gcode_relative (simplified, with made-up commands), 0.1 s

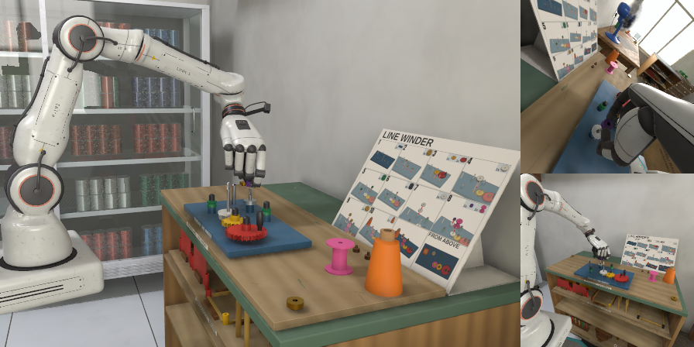R 565 -150 105, -1 0 -100, -23 -97 0, 8, tips 24 46 154, 25 88 156, 9 63 90, -15 60 80, -31 60 72. Base. Camera -91 -1173 389, 55 81 -20, 83 -56 2

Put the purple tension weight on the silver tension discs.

G91 G1 X0.1 Y1.1 Z-1.9 A0.0 B0.0 C0.0 S0.0
